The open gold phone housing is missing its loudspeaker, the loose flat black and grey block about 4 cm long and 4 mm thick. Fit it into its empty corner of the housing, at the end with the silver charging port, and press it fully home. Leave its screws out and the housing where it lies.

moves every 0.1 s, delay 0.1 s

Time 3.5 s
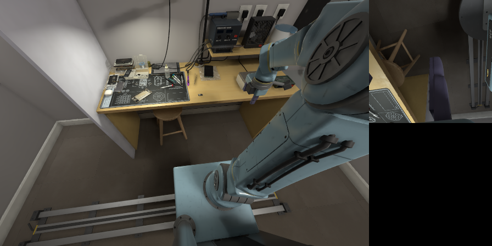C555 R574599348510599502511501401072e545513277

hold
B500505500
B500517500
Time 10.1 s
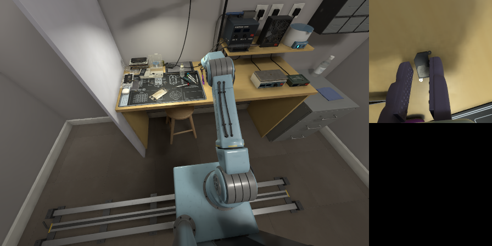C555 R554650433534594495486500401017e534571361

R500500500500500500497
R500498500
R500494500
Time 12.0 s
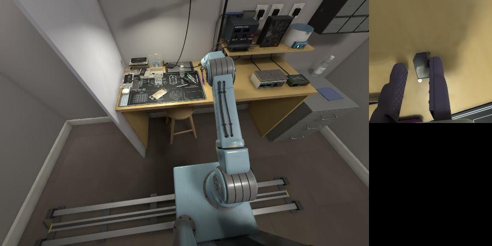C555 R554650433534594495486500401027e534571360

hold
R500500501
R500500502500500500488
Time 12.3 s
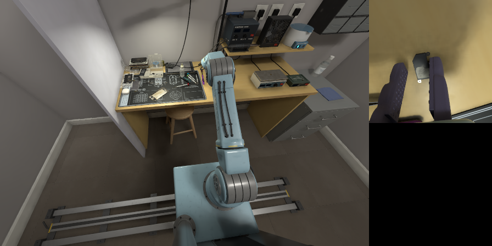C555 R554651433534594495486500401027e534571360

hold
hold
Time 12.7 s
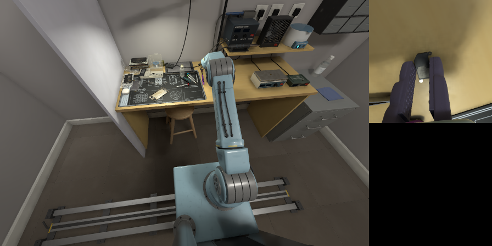C555 R554651433534594495486500401017e534571361

R500498500
R499495500
R498490500
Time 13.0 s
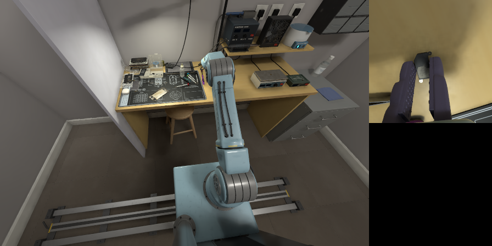C555 R554650433534594495486500401017e534571361

R497487499
R496486499
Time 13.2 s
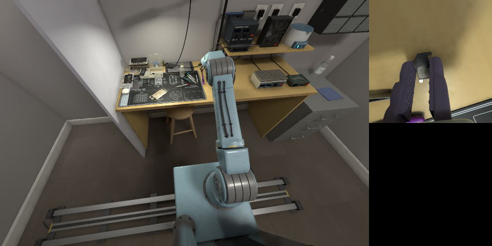C555 R554648433534594495486500401017e534570360

R495489499
R497493500
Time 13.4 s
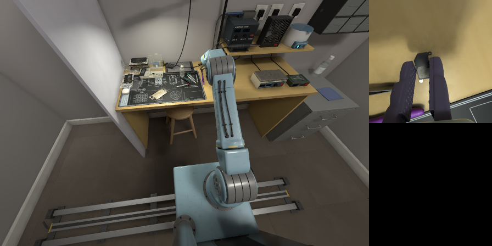C555 R553645433534594495486500401017e534568359

hold
R500500500
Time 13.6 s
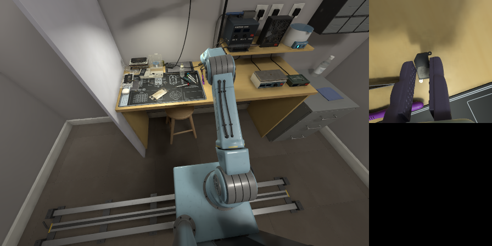C555 R552643433534594495486500401017e533568359

hold
R498500499501501500500
R489496497506505503500
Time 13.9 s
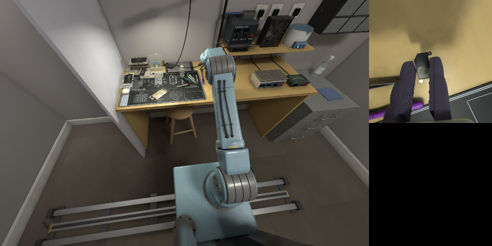C555 R552643433534594495486500401017e533568359

R478491494512509506500
R468488490517514509500
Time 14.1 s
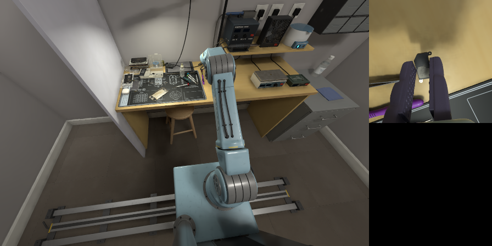C555 R550643432532595497483503402017e533565357

R460489488519519512500
R456489487519522514500
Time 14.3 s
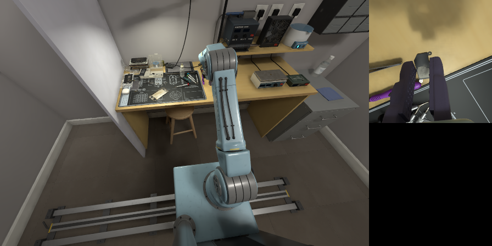C555 R543641430526596506472514405017e531558353

R455491487518523516500
R454493487515524517500
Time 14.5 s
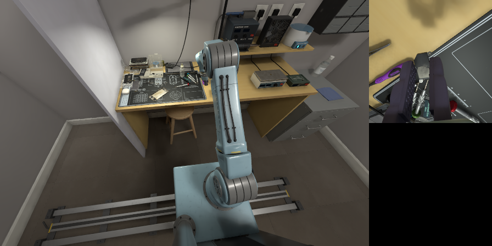C555 R534638427518597517456523414017e528551347

R453494487511525518500
R451495487507526518500
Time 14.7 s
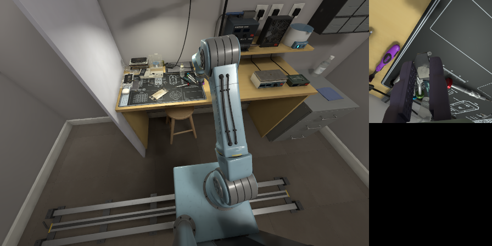C555 R524637424509596526438526426017e525546342

R451496487504527519500
R451498488501527518500
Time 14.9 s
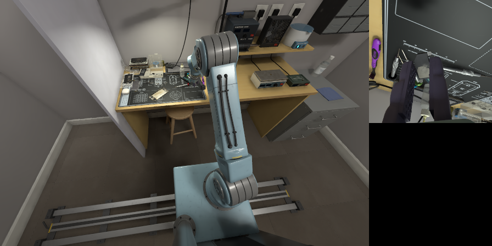C555 R513635421502595530421520442017e521543338

R451499488497527518500
R452501487492527516500
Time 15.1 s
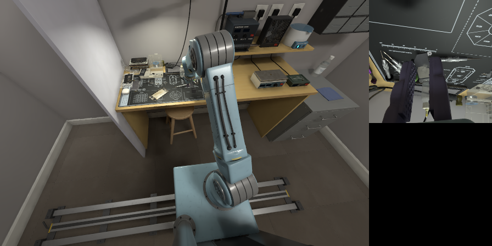C555 R502635419495595532409509460017e517542335

R453501488489527515500
R452502489486526512500
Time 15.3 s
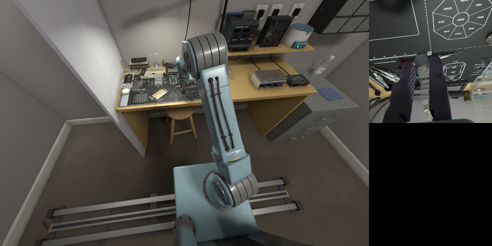C555 R492635415489595528402495479017e512543334

R454504489483526510500e472518503
R455506489481525508500
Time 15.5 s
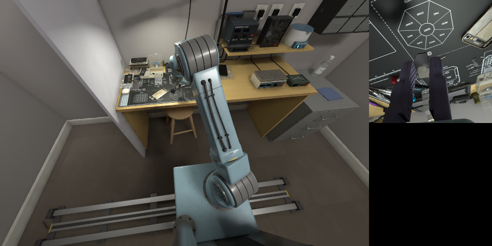C555 R481635413485597521401484501017e507545334

R457507489479523506500
R458510490477522504500
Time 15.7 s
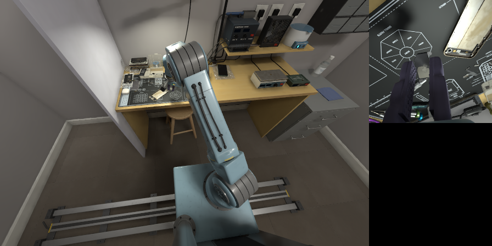C555 R471636410482598510405480522017e501550335

R462513492477521501500
R467514493479518499500
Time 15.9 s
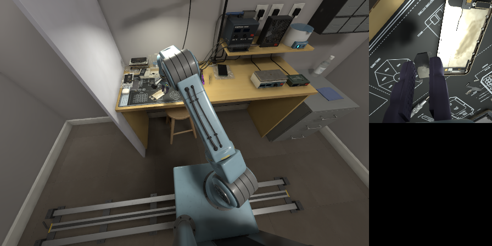C555 R462638408480598496411483541017e496557339

R474514495482514499500
R483512496488508499500
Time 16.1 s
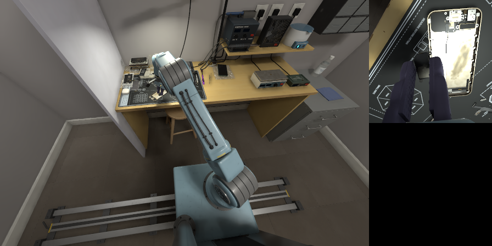C555 R454641406479596483417492556017e492565343

R490510498494504500500
R494505498
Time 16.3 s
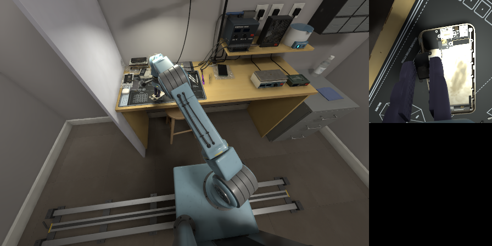C555 R450644405479595475422499562017e491572345

hold
hold
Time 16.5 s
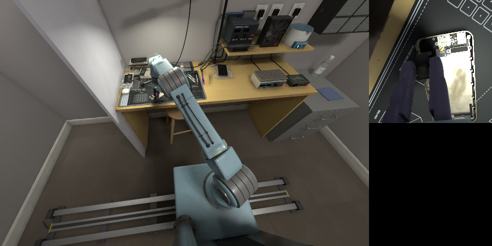C555 R449645405478594474423500563017e490574346

hold
hold
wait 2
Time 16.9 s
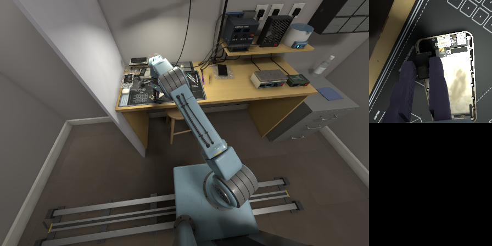C555 R449645405478594474423500563017e490574346

R497501499
R494502498500501500500
R493504498500502499500
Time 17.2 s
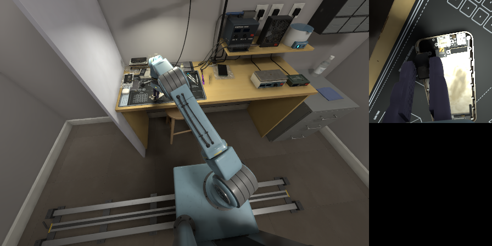C555 R448645405478594474423499563017e490574346

R495505499500502499500
R497506499
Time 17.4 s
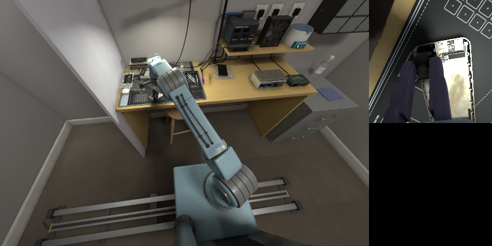C555 R447646404478594474424500564017e489575346

R499505499
R499504499
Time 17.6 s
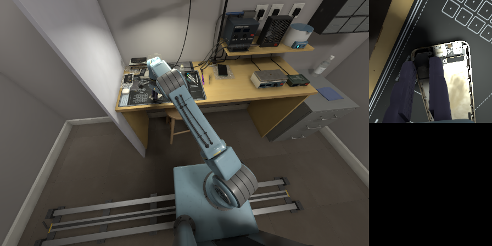C555 R446647404478594474424500565017e489575346

R500503500
R500502500
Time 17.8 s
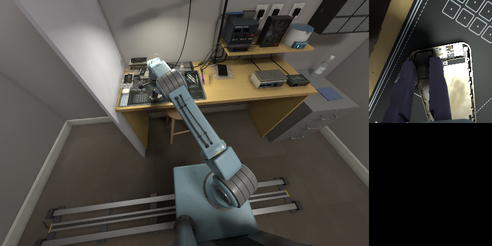C555 R446648404478594474424500565017e488576346

hold
hold
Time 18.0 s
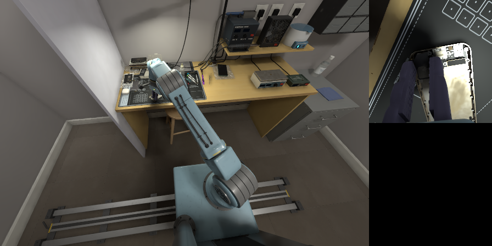C555 R446648404478594474424500565017e488576346

hold
R500500499
hold
R500501500
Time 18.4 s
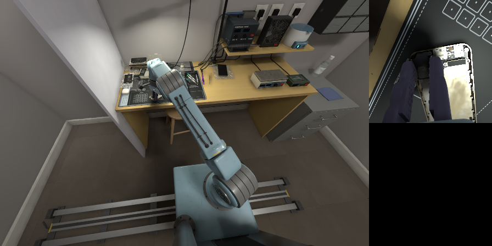C555 R446649404478594474424500565017e488576346

hold
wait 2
R500501500500500500503
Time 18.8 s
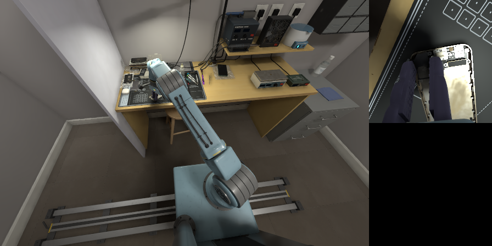C555 R446649404478594474424500565017e488576346

hold
R500500500
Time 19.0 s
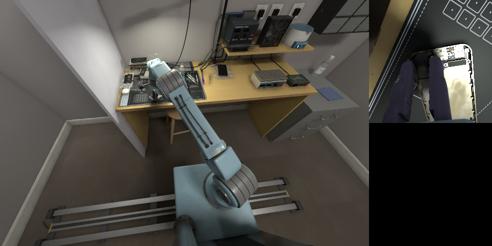C555 R446649404478594474424500565019e488576346

R500498500
R500496500
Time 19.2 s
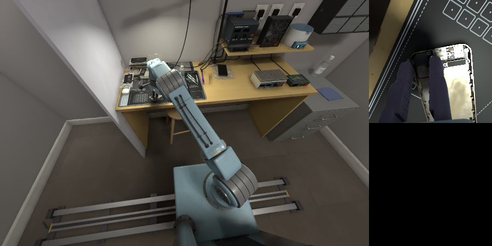C555 R446648404478594474424500565020e488576346

R500495500
R500497500
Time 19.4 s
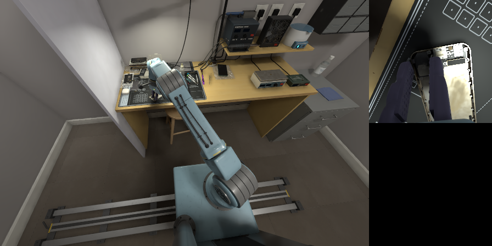C555 R446647404478594474424500565020e488575346

hold
hold
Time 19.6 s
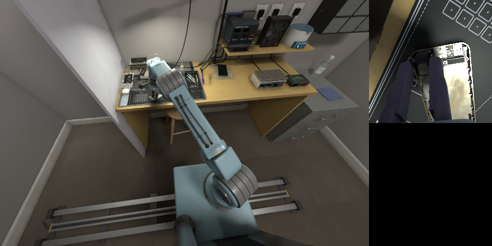C555 R446647404478594474424500565020e489575346

hold
R501500498500500500480
R502500496
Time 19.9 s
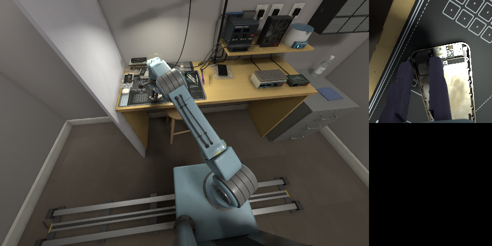C555 R446647404478594474424500565020e489575346

R503500496
R503501496
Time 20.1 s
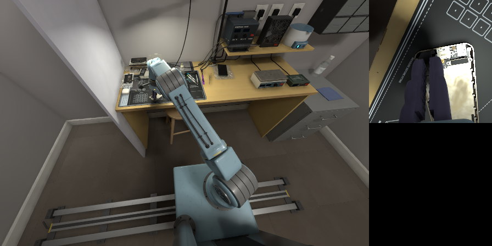C555 R447647403478594474424500565000e489574345

R501503497
R500504499
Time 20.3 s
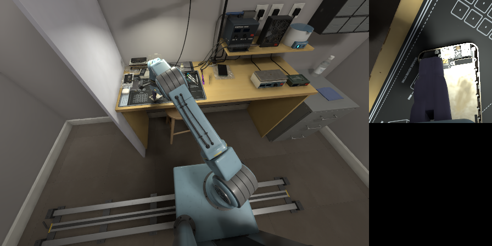C555 R447647402478594474424500565000e489573344

R500504501
R500504500
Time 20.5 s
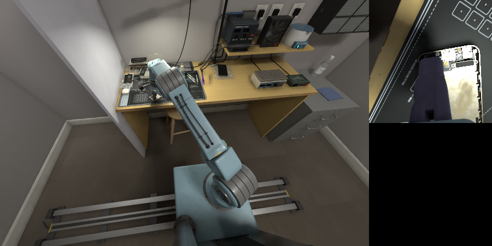C555 R447648402478594474424500565000e489573344

R500504500
R500505500
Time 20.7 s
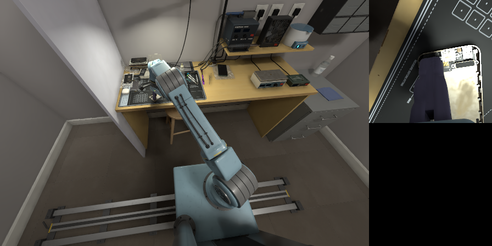C555 R447649402478594474424500565000e488573345

R500505500
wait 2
R500500500
R500494500499500500540
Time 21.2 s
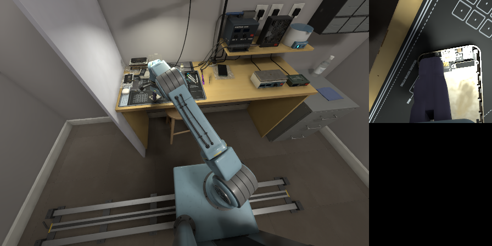C555 R447649402478594474424500565000e488573345

R499482502500500500540
R498471506500500500540
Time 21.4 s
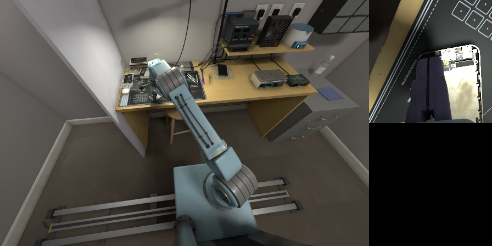C555 R447647402478594474424501565006e489573345

R497467509500500500540
R496469511500500500540
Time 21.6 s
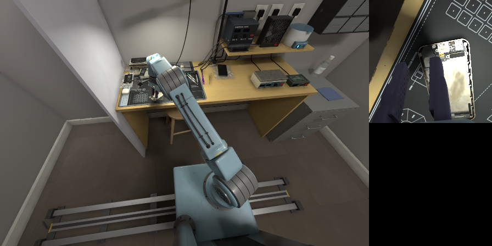C555 R447640403478594474424500565032e489572345

R496476509500500500533
R497484507
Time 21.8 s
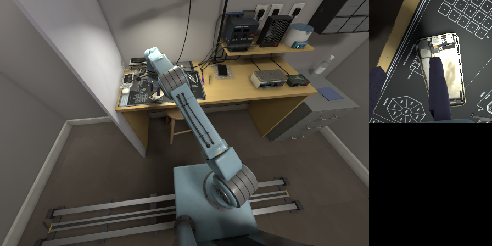C555 R446633406478594474424500565061e490572346

R499492503
hold
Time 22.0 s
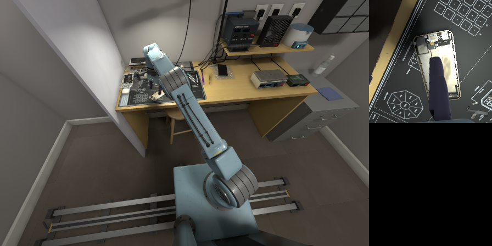C555 R445630407478594474424500565072e491574347

hold
hold
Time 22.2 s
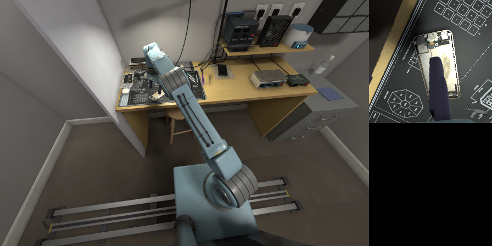C555 R445630407478594474424500565072e491574347

hold
hold
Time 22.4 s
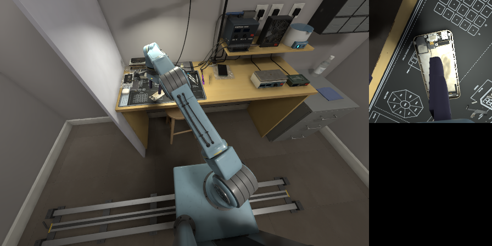C555 R445630407478594474424500565072e491574347

hold
hold
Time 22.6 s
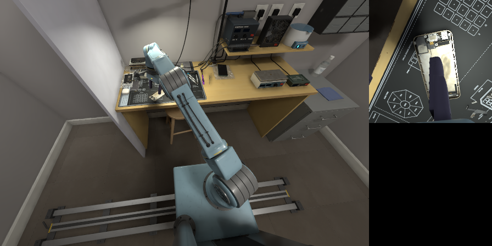C555 R445630407478594474424500565072e491574347

hold
hold
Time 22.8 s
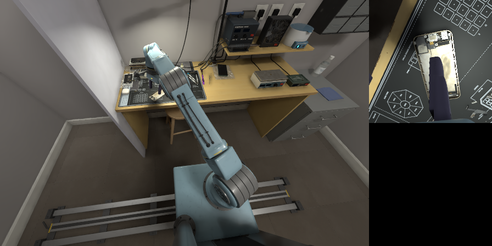C555 R445630407478594474424500565072e491574347

done
